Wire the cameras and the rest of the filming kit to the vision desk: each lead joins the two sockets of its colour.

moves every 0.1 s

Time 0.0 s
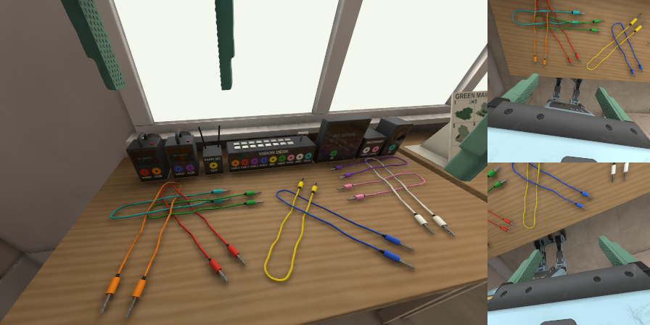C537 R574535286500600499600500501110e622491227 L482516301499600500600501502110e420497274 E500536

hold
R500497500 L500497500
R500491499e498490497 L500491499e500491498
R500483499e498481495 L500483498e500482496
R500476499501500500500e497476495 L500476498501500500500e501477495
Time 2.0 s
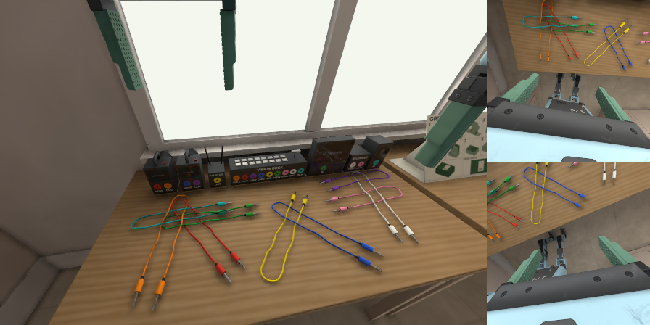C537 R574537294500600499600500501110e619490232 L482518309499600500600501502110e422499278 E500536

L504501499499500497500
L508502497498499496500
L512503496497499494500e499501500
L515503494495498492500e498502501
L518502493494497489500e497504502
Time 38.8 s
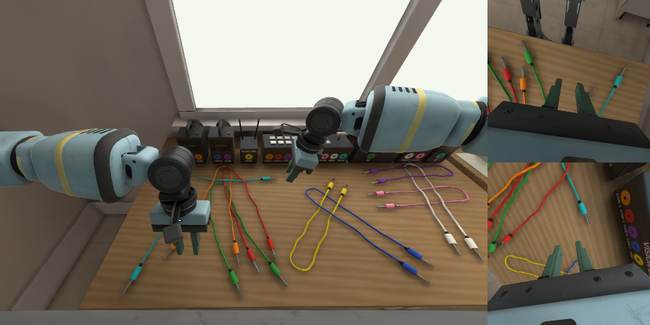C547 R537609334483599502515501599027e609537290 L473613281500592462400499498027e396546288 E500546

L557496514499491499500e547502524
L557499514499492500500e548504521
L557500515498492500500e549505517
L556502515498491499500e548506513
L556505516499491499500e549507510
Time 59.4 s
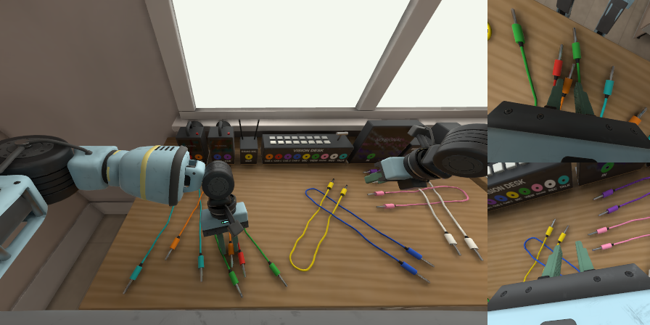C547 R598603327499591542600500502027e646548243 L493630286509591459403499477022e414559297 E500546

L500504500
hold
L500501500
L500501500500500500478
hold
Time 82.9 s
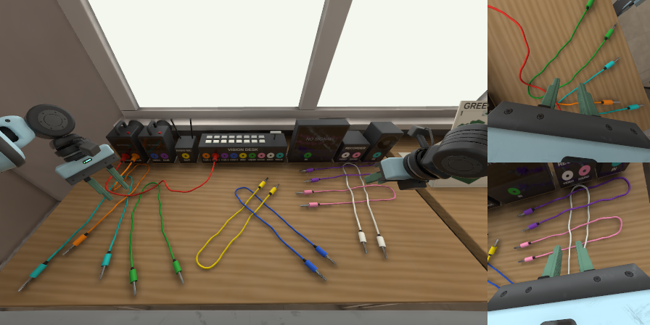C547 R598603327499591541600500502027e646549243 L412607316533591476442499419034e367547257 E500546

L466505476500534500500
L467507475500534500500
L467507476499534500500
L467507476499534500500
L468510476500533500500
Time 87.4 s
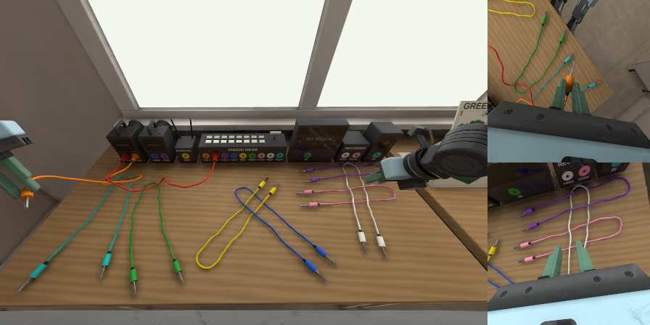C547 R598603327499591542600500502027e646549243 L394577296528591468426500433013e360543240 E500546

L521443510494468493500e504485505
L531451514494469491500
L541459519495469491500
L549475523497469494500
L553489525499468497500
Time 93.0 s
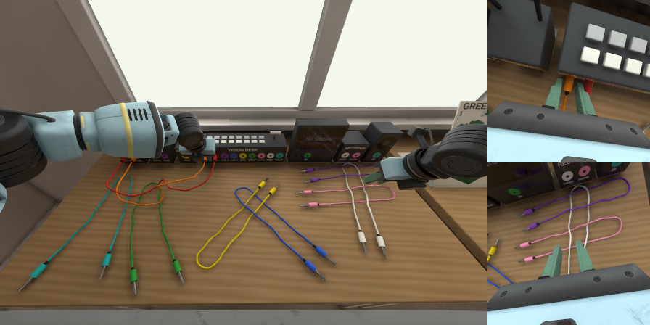C547 R597604327499591542600500502027e646549244 L464620365499591541600500502026e409545295 E500546

L500499500
L500493498
L501486494499501500500
L508476484499505500500
L518471473500511500500e492478494
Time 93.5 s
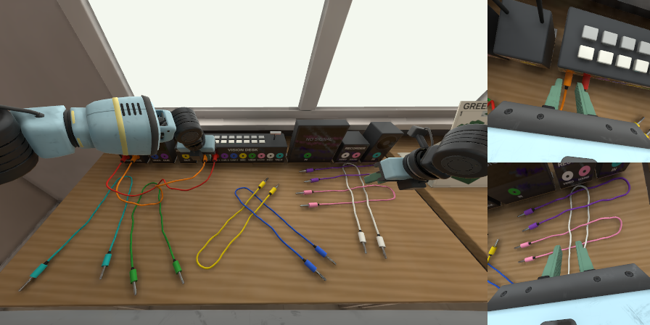C547 R598604327499591542600500502027e646549243 L465615362500591540600500499026e407542294 E500546

L527476465500521500500
L533485462500529500500
L536492461500533500500
L538494462500533500500
L538496461500533500500e503497501
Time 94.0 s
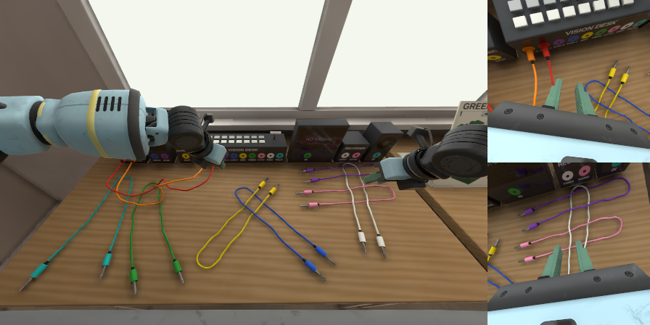C547 R598604327499591542600500502027e646549244 L483606342520591536587501450026e404536292 E500546

L538497461500533500500e507498503
L538497461500533500500e509499504
L538498461500533500500e513502506
L538500461500534500500e518504508
L537502461499534500500e521507509
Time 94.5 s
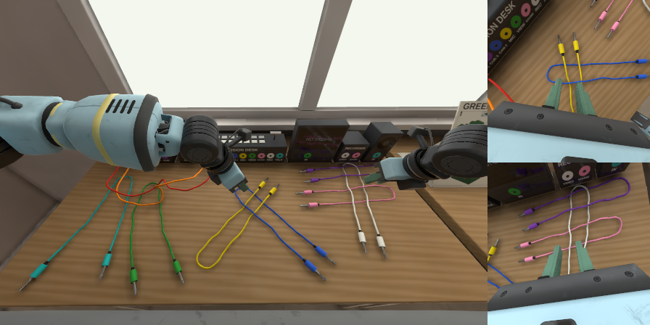C547 R598603327499591541600500502027e646549243 L503605321537591517541501409026e410536294 E500546

L537502461500533499500e524508509
L538503461500533499500e527508509
L537507461500533500500
L537507462500533500500
L536508461500533500500
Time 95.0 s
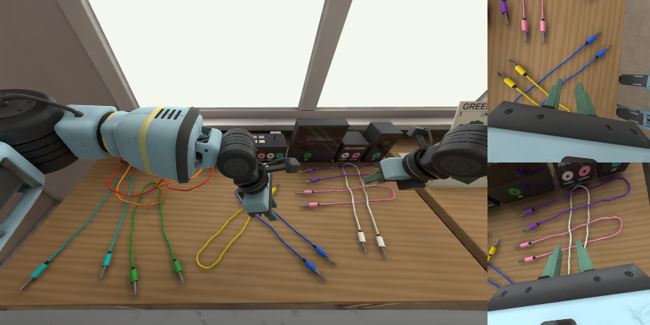C547 R597604328499591542600500502027e646549244 L522607303541591495487500401026e426542300 E500546

L537508461500533499500
L537510462500533500500e547516503
L534513464500530500500e546514500
L526516473500520500500
L516516483500510500500
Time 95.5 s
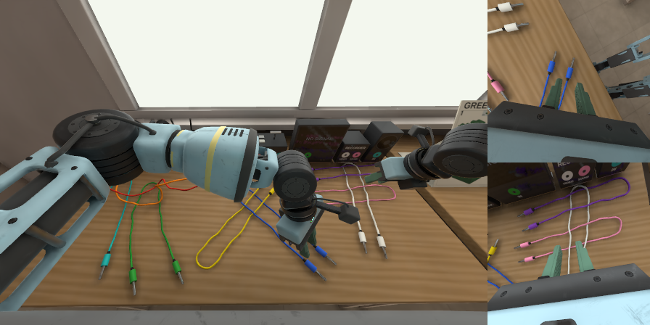C547 R597603327499591542600500502027e646548243 L541612282531591473434500425026e449550301 E500546

L506513493500504500500
L501508498
L500504500500500499500
hold
hold
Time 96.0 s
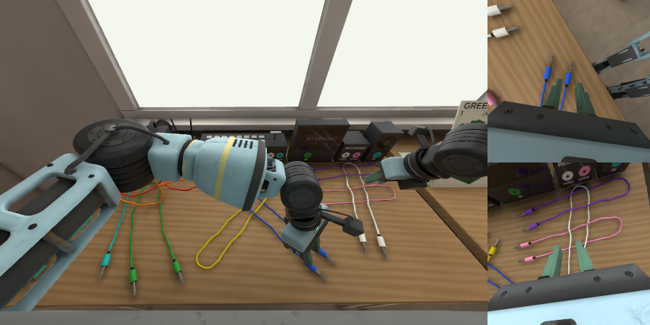C547 R598603327499591542600500502027e646548243 L544617279530591471430500428026e451553300 E500546

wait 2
L502504499500500500497
L503509497500501500497
L505519495
L506527495500501500500
L504525497e508512497
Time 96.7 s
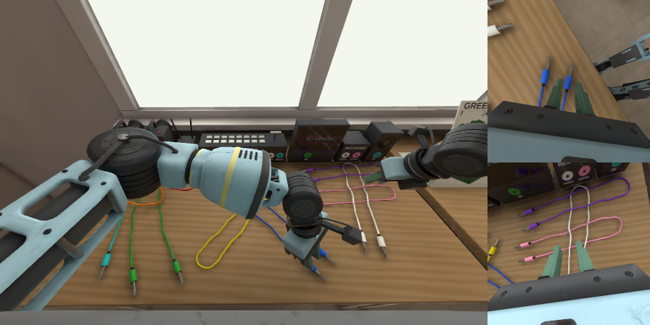C547 R598603327499591542600500502027e646548243 L546625278530591470429500429023e454558299 E500546

L502519498
L501511500500500500500
L499507500
L500503500
L500502500
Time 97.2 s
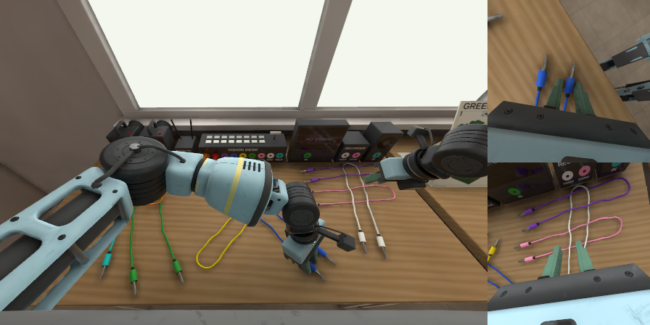C547 R597604327499591542600500502027e646549243 L546631277529591470429500430023e455561299 E500546

hold
L500501500500500500477
hold
hold
hold
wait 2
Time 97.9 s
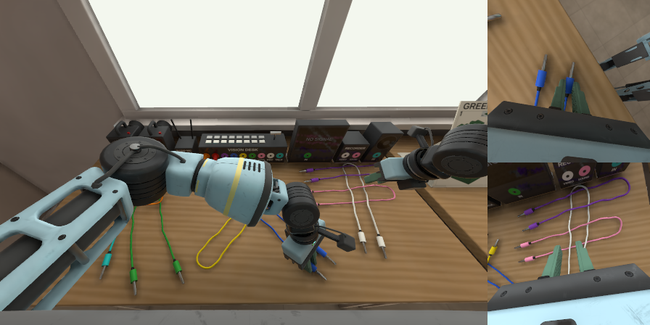C547 R598604327499591542600500502027e646549244 L546631277529591470429500430013e456561299 E500546

L501492500
L500481501500499500500
L495463504500496500500e490475504
L488449508500491500500e481466505
L477447515500484500500e466463505
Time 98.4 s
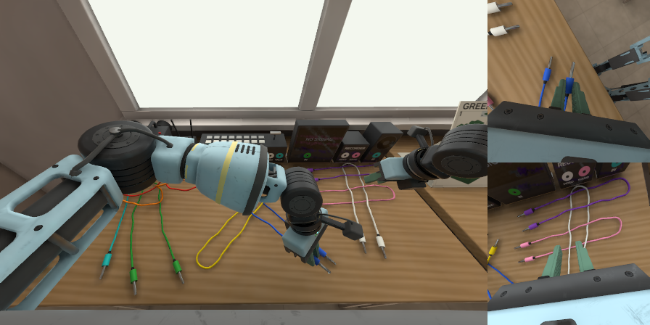C547 R597604328499591542600501502027e646549244 L544617279531591473434500425013e451552300 E500546

L466455522500478500500e454467503
L459463525499476500500e446471499
L454469526499475500500e444474494
L450476526500475500500e443478489
L446483525500475501500e442481484
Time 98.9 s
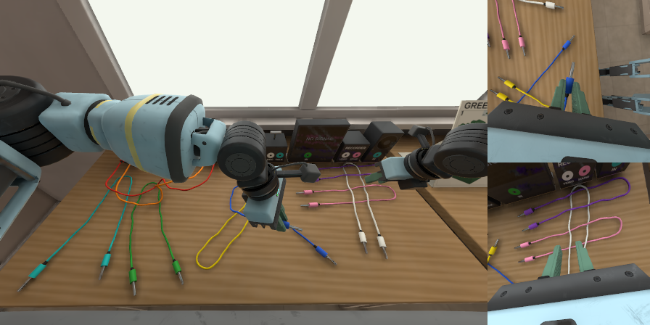C547 R598603327499591542600500502027e646548243 L521597292540591489473500404013e422536298 E500546

L444489524500475501500e442487480
L443493523500475500500e444492476
L442496523500475500500e446496473
L442495523500475500500e450497469
L442496522500475501500e453499467
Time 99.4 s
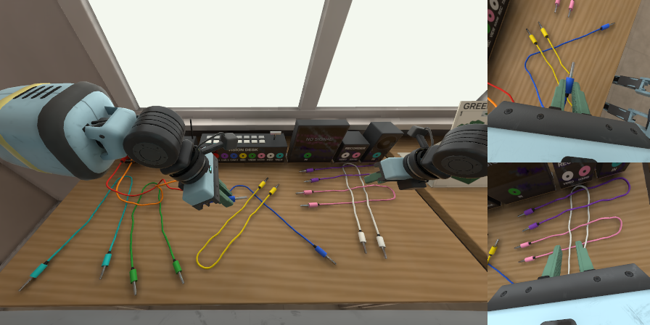C547 R598604327498591542600501503027e646549243 L490593304541591508520500402013e393532284 E500546

L442496522500475501500e459501466
L442496522500475500500e462502464
L442496522500475500500
L442497523500474501500
L442500524500474501500
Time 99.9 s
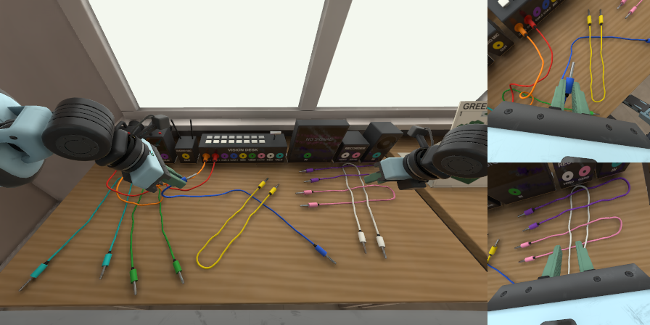C547 R598604327499591542600500503027e646549244 L459591316533591526563500422013e373535265 E500546

L444503526500475500500
L446509528500475500500e487508480
L449516531500475500500e493506489
L453522534500475501500e497507497
L457528536500474501500e501507505
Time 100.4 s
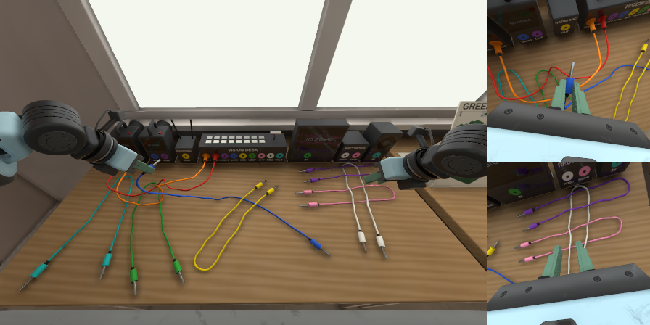C547 R598603328499591542600500502027e646549244 L430598332517591538591500459013e367539256 E500546

L461533537500475500500
L467535538501476500500
L472536538501478500500
L482532533500484500500
L492525526500492500500
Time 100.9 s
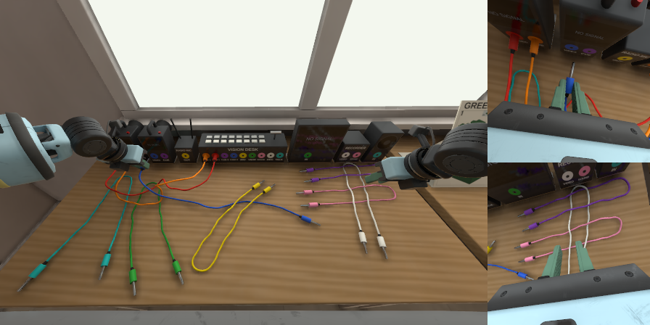C547 R598603327499591542600500502027e646548243 L413615350501591542600500499013e372544265 E500546

L499515516501497501500
L501507508
L501502503500500500500
hold
hold
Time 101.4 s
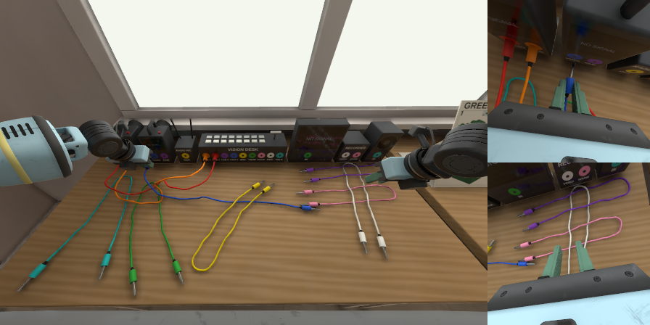C547 R598603327499591542600500502027e646548243 L412619355499591542600500502013e374546269 E500546

hold
hold
hold
L500501503499500500500
L499502505498501500500
L499501508e507496508
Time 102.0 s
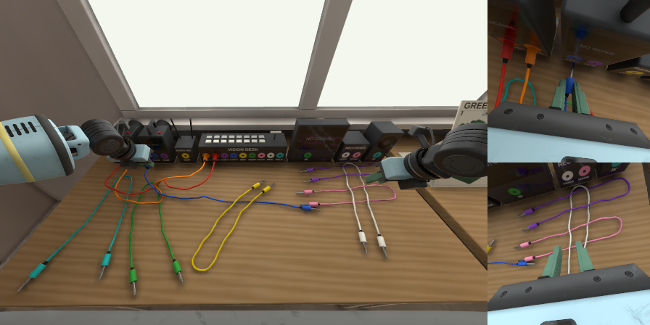C547 R598603327499591542600500502027e646548243 L412620356499591541600500501013e375546270 E500546

L499500510e507497508
L500499513
L500501516
L500500517
L500500517500500500500
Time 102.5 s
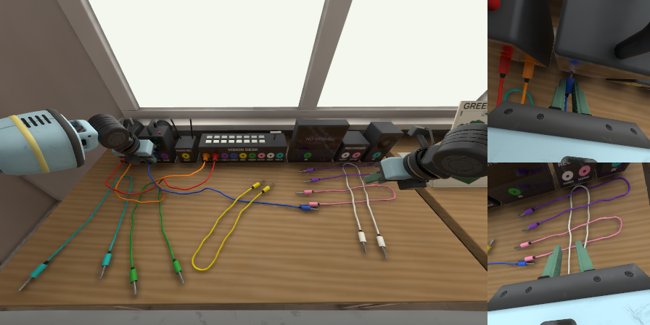C547 R597603327499591542600500502027e646549244 L412620363499592540600500501013e379547275 E500546

L500500518
L500499519
L500499514
L500499510
L500499507
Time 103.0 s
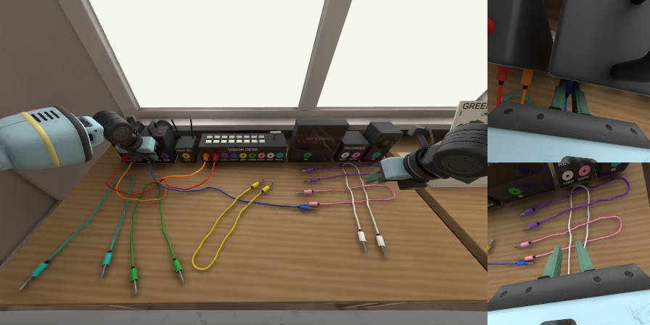C547 R597603328499591542600500502027e646549244 L412621366499593538600500501013e382547279 E500546

L500499503
hold
L501499503
hold
hold
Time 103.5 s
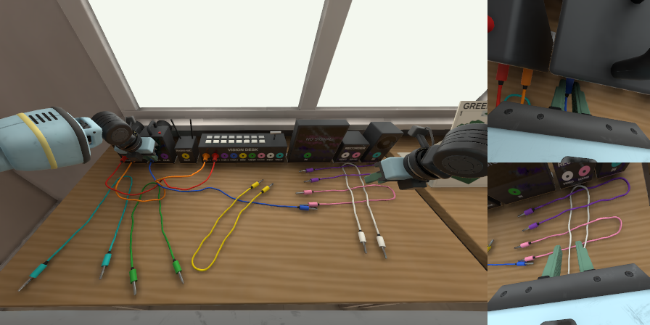C547 R598603327499591542600500502027e646549244 L412621365499592539600501502013e381547277 E500546

L501499501
L501499500501500500513
L501499499
hold
L499500499
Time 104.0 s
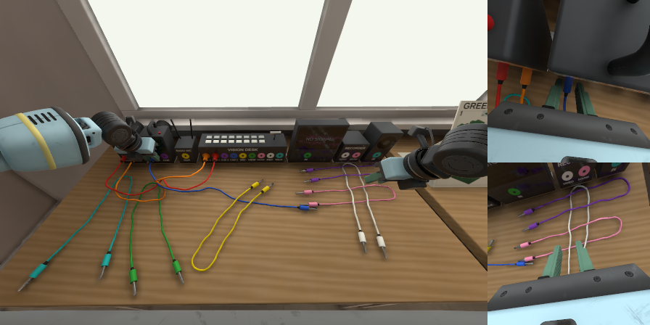C547 R597603327499591542600500502027e646548243 L412620365499592540600501502026e381547277 E500546

L499499499
L499493497
L502485495499501500500
L515475489499503500500e498485497
L531469485500506500500
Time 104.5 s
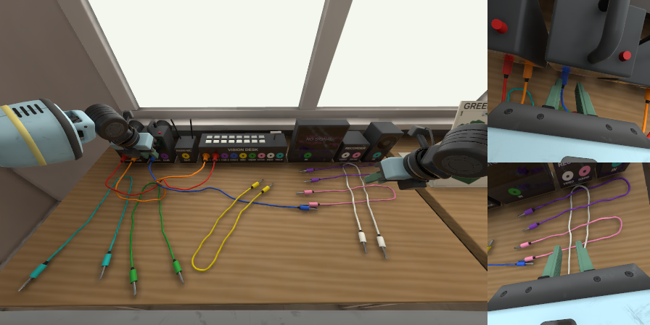C547 R598603327499591542600500502027e646549243 L417612362500592539600500498026e380544275 E500546

L545475484501510500500
L552486485500514500500
L556493486500516500500e513494512
L557494487500516500500e516494514
L557496486500517500500e518496515
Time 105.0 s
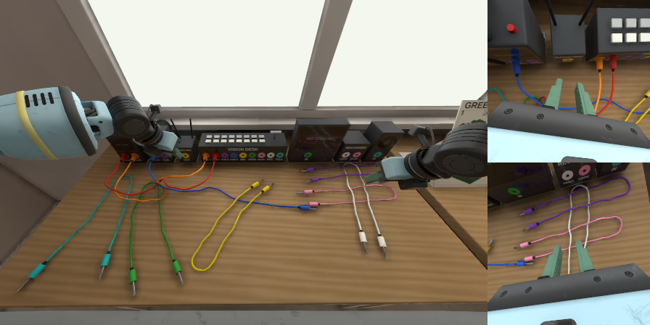C547 R597603327499591542600500502027e646549243 L445605354510592538596501472026e384539279 E500546

L557497486501517499500e521495516
L557501486500516499500
L557503487500516500500
L557504487501517500500
L557505487501517499500e531501518
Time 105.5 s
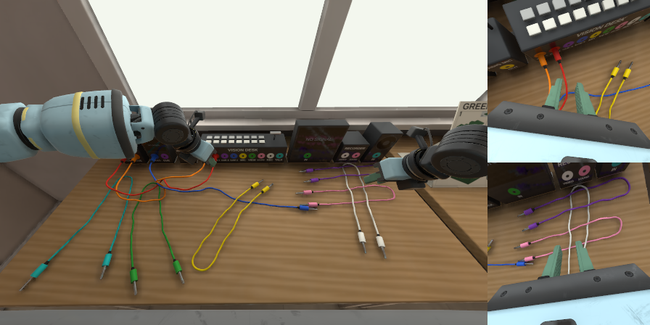C547 R597604328499591541600500502027e646549244 L473607348521591535584501447026e397539289 E500546

L557506487500516499500
L556508487500516499500
L555511487501516499500
L552514488501514500500e536510513
L540516491500510500500e532508510
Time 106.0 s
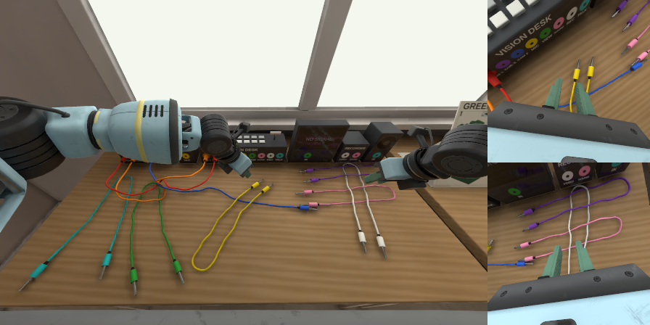C547 R598604327499591542600500502027e646549244 L503612341531591528565501424026e416543297 E500546

L526517494500505499500
L511514497500502499500
L503509499
hold
hold
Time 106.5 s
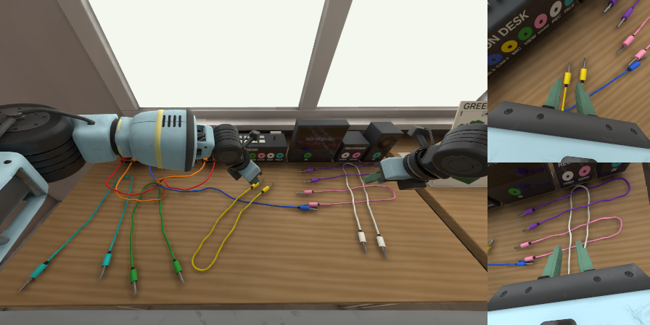C547 R597603327499591542600500502027e646549243 L510618340533591526562500421026e422546299 E500546

hold
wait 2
L501504502500500500497
L503509503500499500500
L506519504500498500500
L507526505500498500500
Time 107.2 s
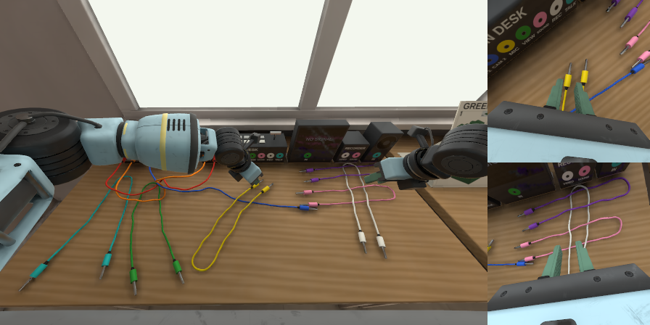C547 R598603327499591542600500502027e646549244 L511622341533591526563500422023e424549300 E500546

L505525504
L502519502
L500512501
L500506501501499500500
L500503500
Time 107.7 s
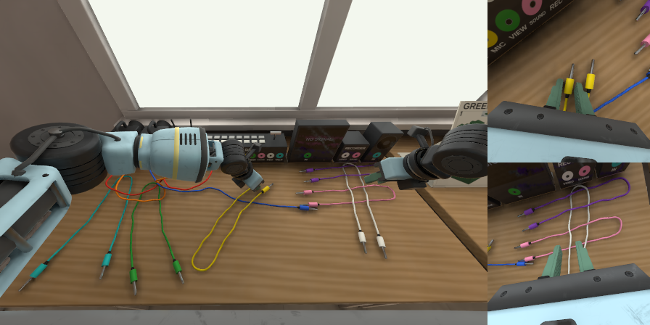C547 R598603327499591542600500502027e646549243 L512631342532591527563500423023e427555300 E500546

L500502499
hold
hold
L500500500500500500477
hold
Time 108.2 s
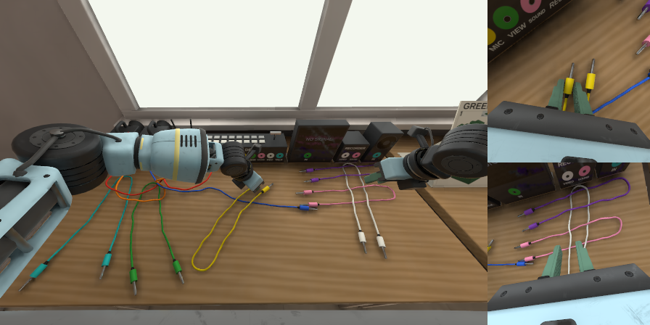C547 R597603327499591542600500502027e646549243 L512631342532591527564501423014e427555300 E500546

hold
hold
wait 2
L500491500e501491501
L500479500
L497461499500498500500
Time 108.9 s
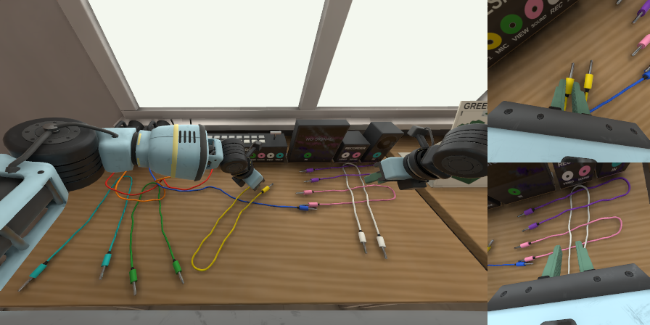C547 R597603327499591542600500502027e646548243 L512627342532591528564501423013e427552300 E500546

L492446497500495500500e487469497
L485439496499491500500e483461494
L480441494499488500500e483461492
L475443492500487500500
L470446491500486501500
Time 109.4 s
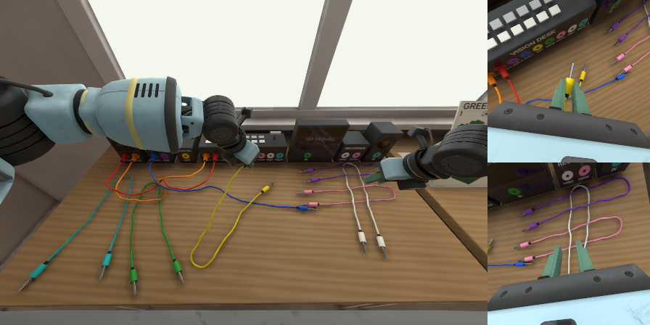C547 R597604327499591541600500502027e646549243 L504597339527590533576501435013e417533296 E500546

L461455488500486501500
L452466485499486500500e462478478
L445481483499486500500e455486474
L441495483500485500500e455496473
L440509487500486500500e455505472
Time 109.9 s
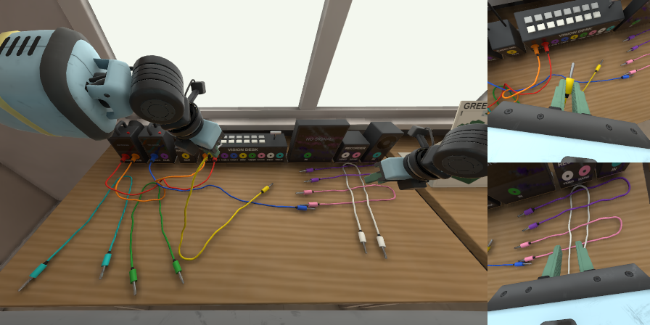C547 R597603327498591542600501503027e646549243 L478582331517590539591501458013e396524284 E500546

L441518493500486500500
L447529505499486500500
L455536517500486500500
L465542528500486501500
L474545535500486501500e504519509
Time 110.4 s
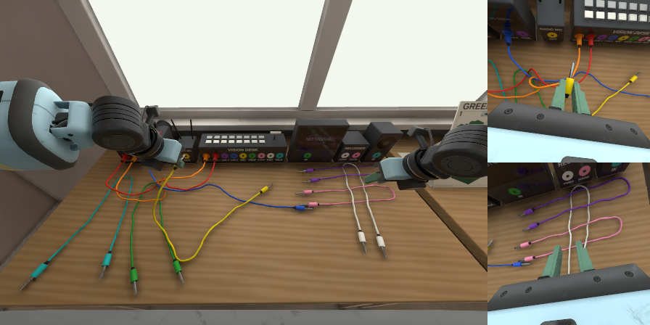C547 R598604328499591542600500502027e646549244 L452598336507591542598500483013e382534275 E500546

L480546539500486500500e512517515
L484544539500487500500
L490536533501492500500
L496527526501496500500
L499516517
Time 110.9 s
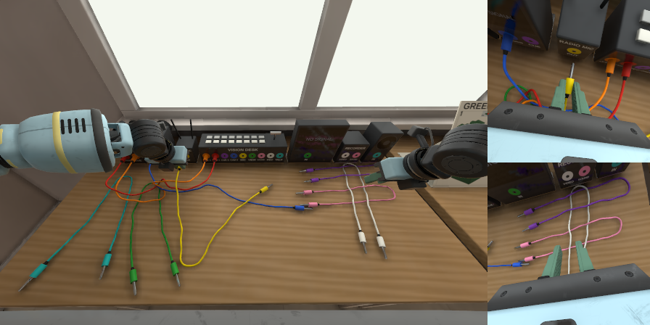C547 R598603327499591542600500502027e646548243 L444618353499591542600501501013e388544283 E500546

L501508509
hold
hold
hold
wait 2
R492500501500503500500 L499499503501500500500
